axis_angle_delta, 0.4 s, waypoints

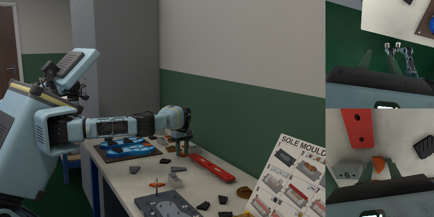R 660 -356 10, -1 -1 -100, -99 11 1, 42. L 362 250 124, 0 0 -100, -28 -96 0, 44. Base. Camera -440 -1464 584, 64 74 -21, 75 -66 -1

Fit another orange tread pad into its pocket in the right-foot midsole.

right position: 0.0 0.0 0.0; gripper: 2.4
left position: 0.0 0.0 0.0
